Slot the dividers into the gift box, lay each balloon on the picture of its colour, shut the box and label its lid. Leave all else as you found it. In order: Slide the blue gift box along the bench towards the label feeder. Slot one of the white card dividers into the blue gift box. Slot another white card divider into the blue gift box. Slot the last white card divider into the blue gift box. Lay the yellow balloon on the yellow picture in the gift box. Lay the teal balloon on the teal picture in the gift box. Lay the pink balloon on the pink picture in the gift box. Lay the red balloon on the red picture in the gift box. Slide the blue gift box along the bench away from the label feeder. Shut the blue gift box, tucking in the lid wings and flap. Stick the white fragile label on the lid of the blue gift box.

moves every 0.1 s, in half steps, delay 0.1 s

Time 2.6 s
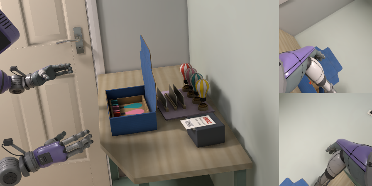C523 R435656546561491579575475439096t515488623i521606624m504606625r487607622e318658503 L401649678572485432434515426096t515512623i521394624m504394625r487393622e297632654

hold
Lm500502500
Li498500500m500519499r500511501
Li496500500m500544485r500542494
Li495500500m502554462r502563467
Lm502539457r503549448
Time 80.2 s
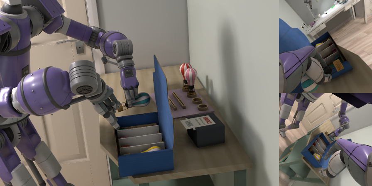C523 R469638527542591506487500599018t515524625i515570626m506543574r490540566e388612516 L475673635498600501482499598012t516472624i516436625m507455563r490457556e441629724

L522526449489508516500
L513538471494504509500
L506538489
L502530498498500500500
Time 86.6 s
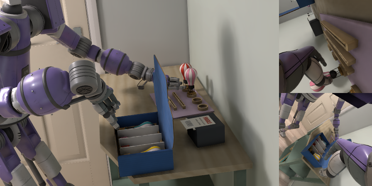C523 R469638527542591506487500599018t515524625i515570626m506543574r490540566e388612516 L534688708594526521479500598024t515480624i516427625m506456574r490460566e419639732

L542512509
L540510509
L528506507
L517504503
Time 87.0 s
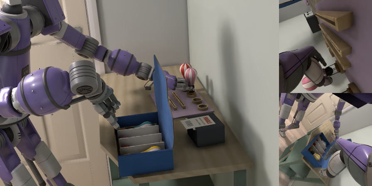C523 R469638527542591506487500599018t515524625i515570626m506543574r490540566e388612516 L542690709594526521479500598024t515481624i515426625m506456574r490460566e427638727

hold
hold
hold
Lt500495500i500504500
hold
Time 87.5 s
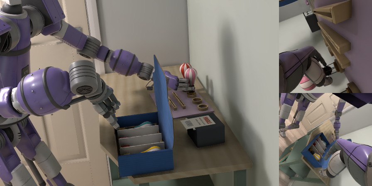C523 R469638527542591506487500599018t515524625i515570626m506543574r490540566e388612516 L543690710594526521479500598024t515480624i515426625m506456574r490460566e430638725

Lt500495500i500504500
Lt499496500i499504500
Li499504500
Lt500497500i500505500
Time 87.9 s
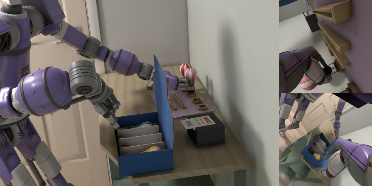C523 R469638527542591506487500599018t515524625i515570626m506543574r490540566e388612516 L543690710594526521479500598015t515474624i515431625m506456574r490460566e430638725

Lt500496500i500505500
Li500505500
Li500504499
Lt501492498i502509497m500500497r500500498
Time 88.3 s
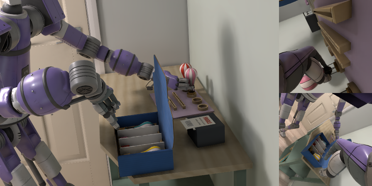C523 R469638527542591506487500599018t515524625i515570626m506543574r490540566e388612516 L543690710594526521479500598012t515473625i515435626m506456574r490460566e430638725

Lt501487496i502514495r500500497
Lt501486496m500500497r500500497
Lt502485496i502514496m500500497r500500497
Lm500500497r500500497
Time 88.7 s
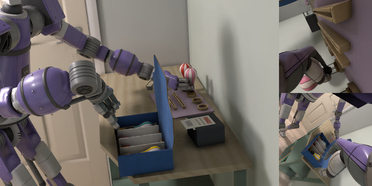C523 R469638527542591506487500599018t515524625i515570626m506543574r490540566e388612516 L543690710594526521479500598011t515472624i515436625m506456571r490460563e430638725

Lt501485496m500500497r500500497
hold
Lm500500497r500499497
L500498500
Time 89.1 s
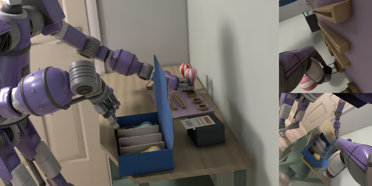C523 R469638527542591506487500599018t515524625i515570626m506543574r490540566e388612516 L543690710594526521479500598011t515472624i515436625m506456567r490459559e430638725

L500494500m500500497r500499498
L500484502
L500472500m500499498r500499499
L495462495500500502500
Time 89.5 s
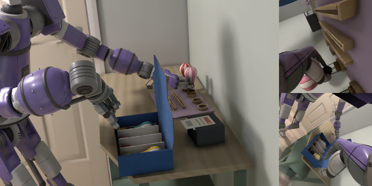C523 R469638527542591506487500599018t515524625i515570626m506543574r490540566e388612516 L543687710594526521478500598011t515472624i515436625m506456564r490458557e429637727

L485458484499500504500
L470462467496500511500m500500499r499499499
L452474450493498517500
L438484436492496522500
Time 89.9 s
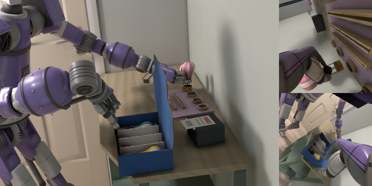C523 R469638527542591506487500599018t515524625i515570626m506543574r490540566e388612516 L539681705592532521478501598011t515472624i515436625m506455563r490457556e425633733

L428494427492496526500
L422496425493496530500
L418496425493494532500e476494514
L416496426493494532500e481498509
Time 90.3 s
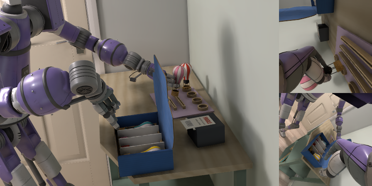C523 R469638527542591506487500599018t515524625i515570626m506543574r490540566e388612516 L523680691584550522474501597011t515472624i515436625m506455563r489457556e418630739

L414498428494494534500e489500506
L415496432494494536500e499496504
L413496434494494538500
L413492434492494538500
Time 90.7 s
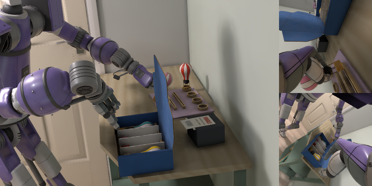C523 R469638527542591506487500599018t515524625i515570626m506543574r490540566e388612516 L505680676568570523470498595011t515472624i515436625m506455563r489457556e416630741

L413492434493494540500
L419488433493496540500
L423484430491500542500
L434480424489502541500
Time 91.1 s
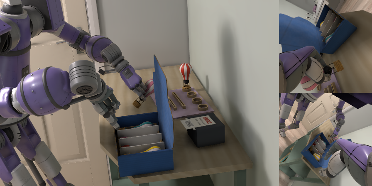C523 R469638527542591506487500599018t515524625i515570626m506543574r490540566e388612516 L486679662545587521468494594011t515472624i515436625m506455563r489457556e418632738

L449476416487504541500
L467474406487508539500
L486476399486510535500
L502482394485510531500
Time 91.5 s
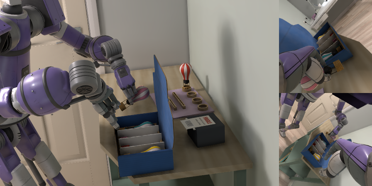C523 R469638527542591506487500599018t515524625i515570626m506543574r490540566e388612516 L475674644519597512473493596011t515472624i515436625m506455563r489457556e426638728

L514488394486510527500
L522492393486512525500
L528496392486512523500
L528506404489512520500
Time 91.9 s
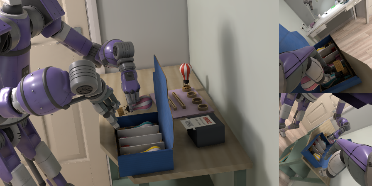C523 R469638527542591506487500599018t515524625i515570626m506543574r490540566e388612516 L477672621500600502482498598011t515472624i515436625m506455563r489457556e438644708

L525518422491510516500t503485496
L519530444494506511500
L511540470495502505500
L504540487
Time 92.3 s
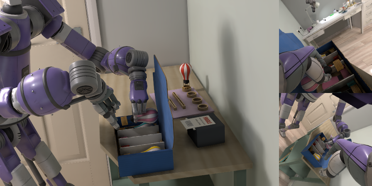C523 R469638527542591506487500599018t515524625i515570626m506543574r490540566e388612516 L481676606489599497488502599011t516472624i515436625m506455563r489457556e445644691

L502532498
L500518500500500500500
hold
Lt500485496
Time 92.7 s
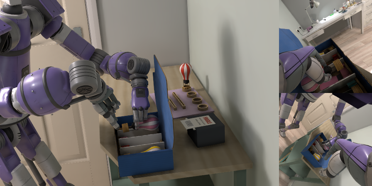C523 R469638527542591506487500599018t515524625i515570626m506543574r490540566e388612516 L481682605488599496488502599011t516472624i515436625m506455563r489457556e443646690

L500498500500500498500
hold
hold
L500506500
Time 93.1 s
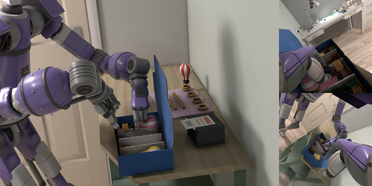C523 R469638527542591506487500599018t515524625i515570626m506543574r490540566e388612516 L481682605489599496488503599011t515471624i515436625m506455563r489457556e443646690

L502512500
L500520500500502502500
L500526500
L500528502500502502500
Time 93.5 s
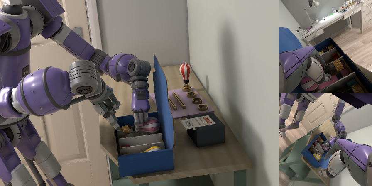C523 R469638527542591506487500599018t515524625i515570626m506543574r490540566e388612516 L481686605488599496489502599011t515471624i515436625m506455563r489457556e443647689

L500526500500502500500
L500520500
L500514500
hold
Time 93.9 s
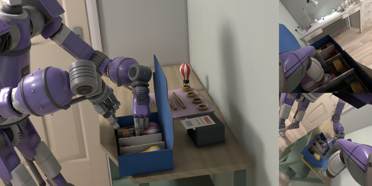C523 R469638527542591506487500599018t515524625i515570626m506543574r490540566e388612516 L481690605488599496490502599011t515471624i515436625m506455563r489457556e442647688

hold
hold
L500500500t501493498i501507498
Lt501500500i500501500
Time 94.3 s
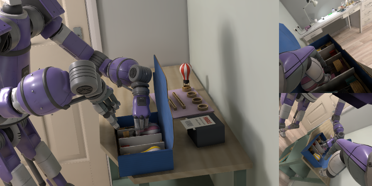C523 R469638527542591506487500599018t515524625i515570626m506543574r490540566e388612516 L481690605488599496490502599011t515471624i515436625m506455563r489457556e442648688

Lt500501500i500499500
Lt500501500i500498500
Lt499502500i500498500
Lt499503500i500498500
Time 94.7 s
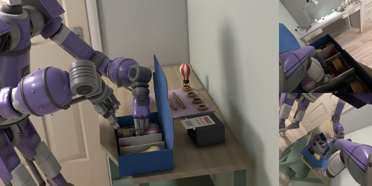C523 R469638527542591506487500599018t515524625i515570626m506543574r490540566e388612516 L481690605488599496490502599014t516473624i515433626m506455563r489457556e442648688

Lt499505500i500496500m500501504r500502504
Lt500505500m500501506r500501505
Lt500505500i500496500m500500506r501501505
Li500495500m500499504r501501505
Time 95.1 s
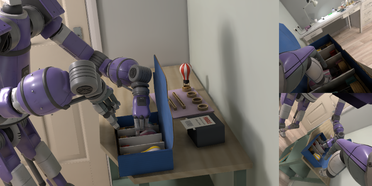C523 R469638527542591506487500599018t515524625i515570626m506543574r490540566e388612516 L481690605488599496490502599016t515475624i516433625m506456567r489458560e442648688

Lt499506500i499494500m500499504r500501505
L500498500m500500502r500501504
L500494500t499507501i498493501m500500502
L500492500i499493501m500500502
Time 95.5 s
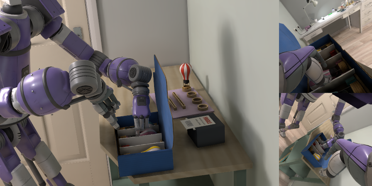C523 R469638527542591506487500599018t515524625i515570626m506543574r490540566e388612516 L481690605488599496490502599018t515476624i515431625m506456571r490460566e442647689

L500484500t500506501
L500474500i499494501m500500502
L501462506
L501456518501500496500t500500501i500501500m500501501
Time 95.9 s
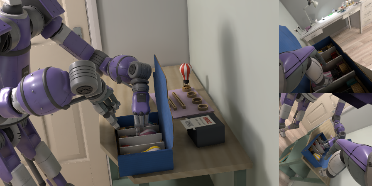C523 R469638527542591506487500599018t515524625i515570626m506543574r490540566e388612516 L481686605488599496490502599026t515481625i514425626m506456574r490460566e442647689

L503458540502498487500t500497500i500504500
L504468566504498477500t500496500
L504484589507496470500i500503499
L506494604508494464500
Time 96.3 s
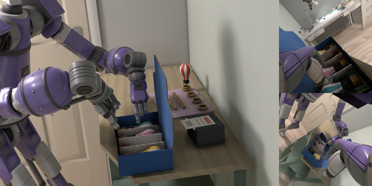C523 R469638527542591506487500599018t515524625i515570626m506543574r490540566e388612516 L483678616500600498489502599021t515479625i514428626m507457574r490460566e442645698

L508500616511494461500
L509504620515494459500
L512508616515492461500
L518512613518492462500
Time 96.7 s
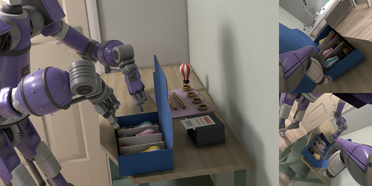C523 R469638527542591506487500599018t515524625i515570626m506543574r490540566e388612516 L486678640528596507484497599020t515478625i515429625m507457574r490460566e433641719

L528516611520490462500
L537520607519490460500e447472556
L547522603517492460500e451478543
L556522600514494463500
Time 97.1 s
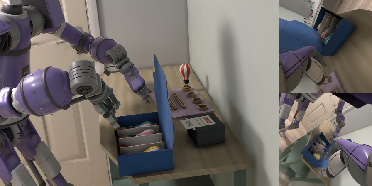C523 R469638527542591506487500599018t515524625i515570626m506543574r490540566e388612516 L493681663552583521476491597020t515478625i515429625m507457574r490460566e422634735

L562522599512496463500
L564522598508498464500
L563520601506502464500
L559516601504504465500
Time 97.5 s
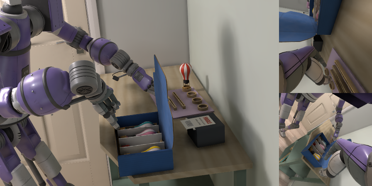C523 R469638527542591506487500599018t515524625i515570626m506543574r490540566e388612516 L507685684571565527471491595020t515478625i515429625m507457574r490460566e414630741

L555512604504506465500
L550510609502508465500
L544504608502508465500
L537502607500508467500
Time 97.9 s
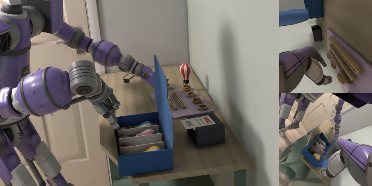C523 R469638527542591506487500599018t515524625i515570626m506543574r490540566e388612516 L519686706586545524475496597020t515478625i515429625m507457574r490460566e410630743

L531502596501506471500
L530504576500504478500
L523510547501502486500
L519508525
